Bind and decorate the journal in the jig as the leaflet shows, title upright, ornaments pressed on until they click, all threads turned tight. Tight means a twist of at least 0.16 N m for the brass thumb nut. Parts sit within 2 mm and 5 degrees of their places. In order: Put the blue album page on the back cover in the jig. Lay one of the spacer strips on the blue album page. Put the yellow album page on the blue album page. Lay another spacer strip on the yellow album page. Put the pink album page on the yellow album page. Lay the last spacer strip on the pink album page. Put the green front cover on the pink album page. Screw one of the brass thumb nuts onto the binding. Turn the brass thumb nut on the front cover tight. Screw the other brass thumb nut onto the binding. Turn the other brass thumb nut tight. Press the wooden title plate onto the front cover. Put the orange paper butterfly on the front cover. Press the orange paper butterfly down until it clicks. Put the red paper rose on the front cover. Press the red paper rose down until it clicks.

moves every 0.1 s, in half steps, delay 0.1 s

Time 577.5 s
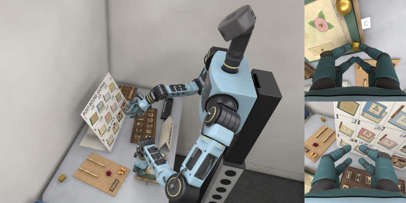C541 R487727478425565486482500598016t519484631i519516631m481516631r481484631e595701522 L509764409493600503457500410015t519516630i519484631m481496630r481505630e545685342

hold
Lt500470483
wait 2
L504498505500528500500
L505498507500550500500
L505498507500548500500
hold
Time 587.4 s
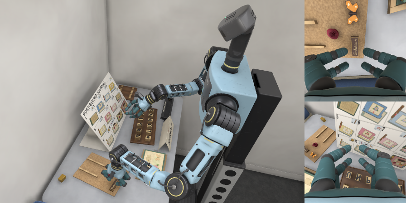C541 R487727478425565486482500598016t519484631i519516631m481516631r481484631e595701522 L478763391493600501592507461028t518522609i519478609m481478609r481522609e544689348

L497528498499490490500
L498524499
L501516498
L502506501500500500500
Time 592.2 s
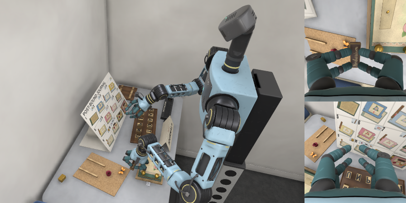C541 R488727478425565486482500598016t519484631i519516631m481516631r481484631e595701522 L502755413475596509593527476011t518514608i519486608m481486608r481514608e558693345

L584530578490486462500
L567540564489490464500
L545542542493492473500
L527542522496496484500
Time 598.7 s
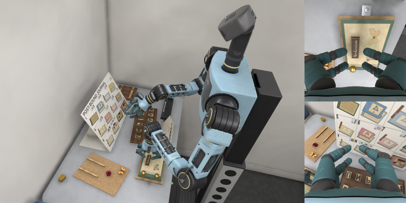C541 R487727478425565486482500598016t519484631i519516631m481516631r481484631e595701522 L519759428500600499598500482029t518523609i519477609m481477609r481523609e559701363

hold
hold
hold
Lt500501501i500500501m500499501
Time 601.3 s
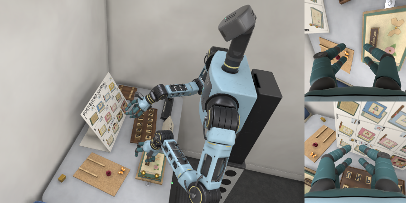C541 R487727478425565486482500598016t519484631i519516631m481516631r481484631e595701522 L510749423458589520587545481038t518526631i519472631m481472631r481529632e566694343

L448494466503508523500t500495499i500505498m500506498r500494498
L444500466496508511500t500499500i500501500m500501500r500498500
L439504465488508500500t500497500i500506499m500506499r500494499
L444508468482506487500t500501501i500500501m500500501r500500501
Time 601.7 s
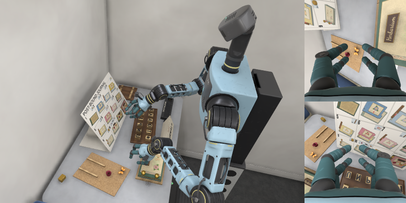C541 R487727478425565486482500598016t519484631i519516631m481516631r481484631e595701522 L501748417447581525579558478030t518523631i519476630m481476631r481524631e566690338

L451510472480506479500t500501500
L460510477478504474500r500501500
L465512480477504471500i500499500m500499500
L468512484477502468500
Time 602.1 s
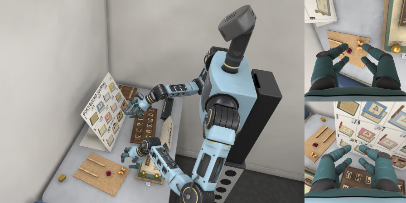C541 R487727478425565486482500598016t519484631i519516631m481516631r481484631e595701522 L492750412457588517583547470031t518524631i519476631m481477631r481524631e557689340

L471514486478502467500
L475516488478502467500
L478518490479502468500
L480522491481500469500
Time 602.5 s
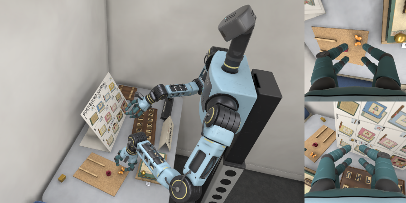C541 R487727478425565486482500598016t519484631i519516631m481516631r481484631e595701522 L487753409475597505590525463031t518524631i519476631m481476631r481524631e548690347

L482524492482500471500
L485530494485500478500
L489534496488502484500
L495532497
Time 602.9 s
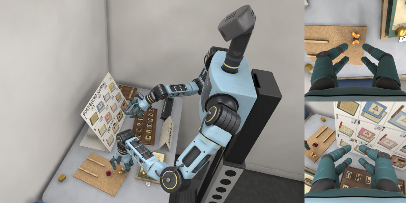C541 R487727478425565486482500598016t519484631i519516631m481516631r481484631e595701522 L483758407492600495592505461032t518524631i519476631m481476631r481524631e540691356

L499526497498500496500
L501516498
hold
hold
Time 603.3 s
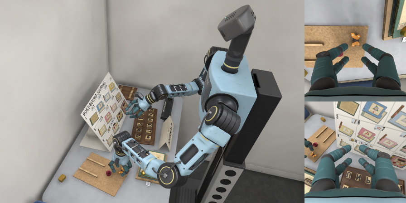C541 R487727478425565486482500598016t519484631i519516631m481516631r481484631e595701522 L483763407497600492592500461032t518524631i519476631m481476631r481524631e538691359

hold
L502504501
L503510502
L503520502
L503526502
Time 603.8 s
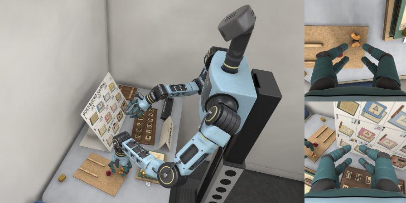C541 R487727478425565486482500598016t519484631i519516631m481516631r481484631e595701522 L483764407497600492592500461032t518524631i519476631m481476631r481524631e539691360

L503528502
L503526502
L503520502
L503514499
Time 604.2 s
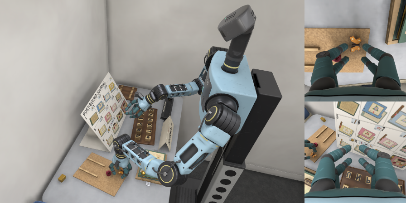C541 R487727478425565486482500598016t519484631i519516631m481516631r481484631e595701522 L483769407497600492592500461032t518524631i519476631m481476631r481524631e539692362

L502508501
hold
hold
L503500499500502500500
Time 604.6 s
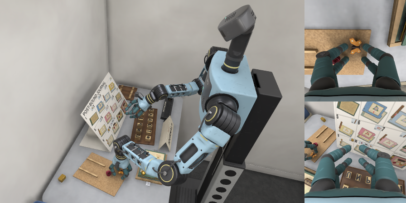C541 R487727478425565486482500598016t519484631i519516631m481516631r481484631e595701522 L483771407496600492592500461031t518524631i519476631m481476631r481524631e539693363

hold
hold
Lt500495500i500506500m500505500r500494500
Lt500490500i500510500r500490500
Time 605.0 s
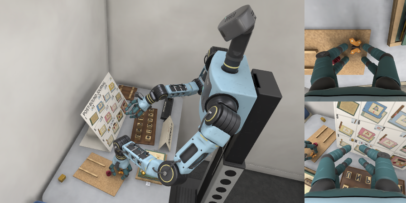C541 R487727478425565486482500598016t519484631i519516631m481516631r481484631e595701522 L483771407496600492592500460031t518524631i519476631m481476631r481524631e539693362

Lt500496500m500505500r500495500
Lt500495500i500505500m500505500r500495500
Lt500497500i500505500m500505500r500497500
Lt500498499i500505498m500503499r500497499
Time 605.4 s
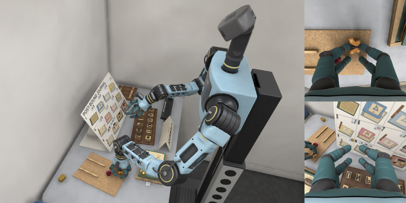C541 R487727478425565486482500598016t519484631i519516631m481516631r481484631e595701522 L483770408496600492592500460019t518517631i519482632m481482631r481516631e539693362

L503502499t500494498i500512496m500509497r500490497
Lt500491496i500518493m500514494r500485494
Lt500490496i500518493m500514494r500486494
hold
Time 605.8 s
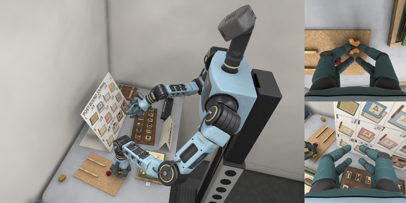C541 R487727478425565486482500598016t519484631i519516631m481516631r481484631e595701522 L483771408496600492592500460014t518514630i519484631m481492628r481506628e539693362

Lt500491497
hold
hold
L503494499
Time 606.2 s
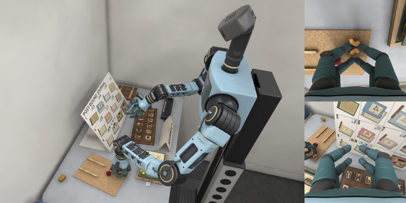C541 R487727478425565486482500598016t519484631i519516631m481516631r481484631e595701522 L483771408496600492592500460013t518513630i519484631m481493627r481505627e539693363

L503486499
L501474498
L502462501502500501500
L510452503504498505500
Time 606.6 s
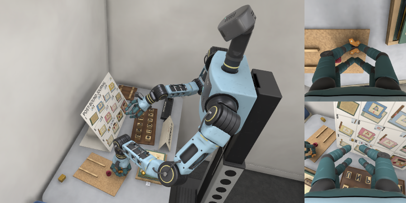C541 R487727478425565486482500598016t519484631i519516631m481516631r481484631e595701522 L483768407496600492592500460012t518513630i519485631m481493627r481505627e539692362

L523444508507498511500e514492460
L546440517514496520500
L571438529519494527500
L599442540523490529500
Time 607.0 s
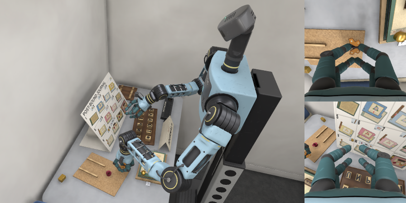C541 R487727478425565486482500598016t519484631i519516631m481516631r481484631e595701522 L487759409489599498592510462012t518513630i519485631m481493627r481505627e542691355

L616450550524488527500
L627466556516486516500
L629482560508484502500
L627500561495480485500
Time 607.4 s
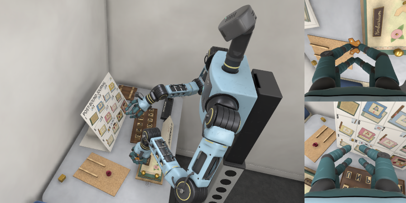C541 R488727478425565486482500598016t519484631i519516631m481516631r481484631e595701522 L507751418475596507592527470012t518514630i519485631m481493627r481505627e554692346

L619516558485480473500
L602532551482482467500
L580542541481486469500
L554544526486492476500
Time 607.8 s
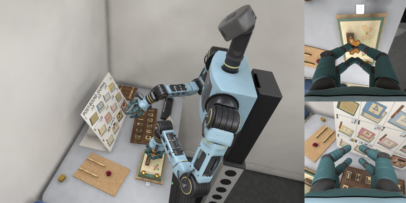C541 R487727478425565486482500598016t519484631i519516631m481516631r481484631e595701522 L526754427489599498597511480012t518514630i519485631m481493627r481505627e560699355

L531540515490496485500
L514532503
L504522500
L503512499501500498500
